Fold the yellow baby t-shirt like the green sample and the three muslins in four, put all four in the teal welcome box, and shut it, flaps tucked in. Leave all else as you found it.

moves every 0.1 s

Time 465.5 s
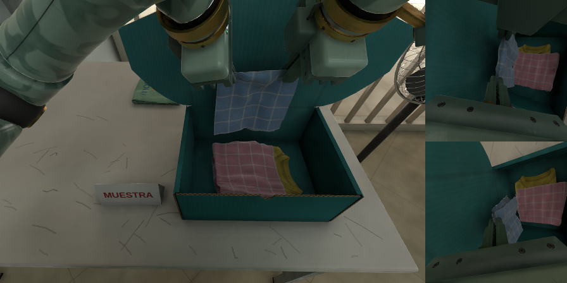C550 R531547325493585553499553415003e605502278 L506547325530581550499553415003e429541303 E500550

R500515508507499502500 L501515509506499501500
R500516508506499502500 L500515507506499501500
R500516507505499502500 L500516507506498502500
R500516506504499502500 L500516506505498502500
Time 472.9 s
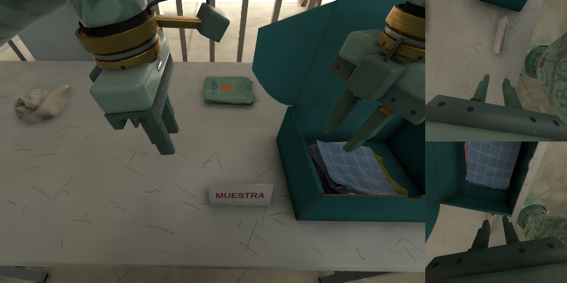C550 R546555297492600496541500409028e616509271 L483555298514599499498499400030e410530299 E500550

B500568500
B500568500
B500566500
B500563500
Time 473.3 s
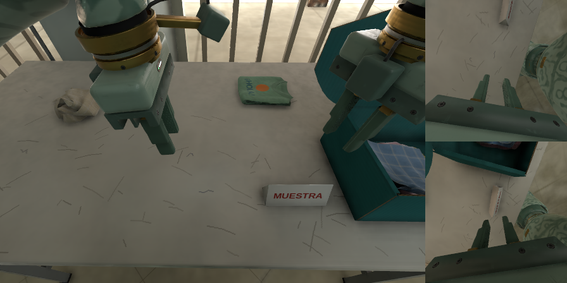C550 R546555297492600496541500409028e616509271 L483555298514599499498499400030e410530299 E500550

B501560500
B501556500
B500551500
B500545500
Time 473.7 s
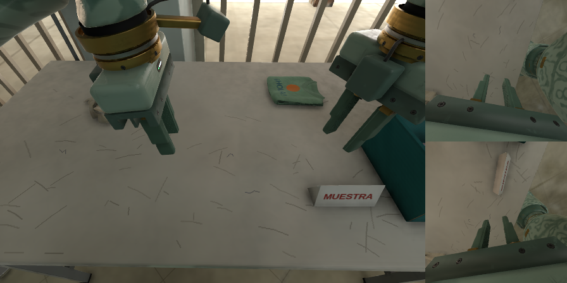C550 R546555297492600496541500409028e616509271 L483555298514599499498499400030e410530298 E500550

B500539500
B500533500
B500526500
B500519500
